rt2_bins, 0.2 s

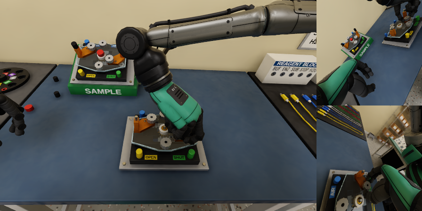R 378 -150 78, -3 -2 -100, -73 -68 3, 28, tips 14 25 124, 24 68 125, 6 68 125, -10 41 58, -21 41 52. L 428 205 109, 0 0 -100, -77 64 0, 21, tips 15 -28 125, 24 -65 126, 6 -64 126, -10 -40 66, -22 -39 60. Base. Head -16 32. Camera 176 -24 378, 69 -23 -69, -26 -96 6

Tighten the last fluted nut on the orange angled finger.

0 128 128 128 128 129 142 177 128 128 128 128 128 128 128 129 128 128 127 132 128 127 131 128 128 128 128 128 128 198 128 128 128 128 128 128 128 128 128 128 128 128 128 128 128 128 128 128 128 128
